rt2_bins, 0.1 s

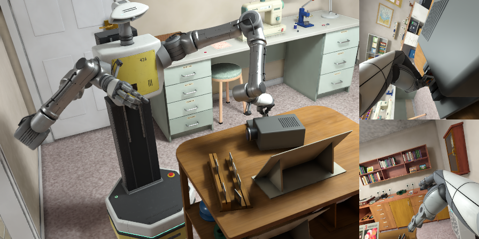R 572 -136 413, 63 63 -46, 78 -46 43, 104, tips 9 -10 133, 25 112 135, 7 113 135, -11 113 131. L 451 516 86, -43 31 -85, -41 -90 -12, 0, tips 17 -42 134, 18 -57 136, 7 -48 68, -11 -46 60. Base. Camera 1604 -479 955, -78 36 -51, 46 88 -8

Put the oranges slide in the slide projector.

0 128 128 128 128 128 128 0 128 128 128 128 128 128 128 128 128 128 128 128 128 128 126 128 128 128 255 128 128 128 128 128 128 128 128 128 128 128 128 128 128 128
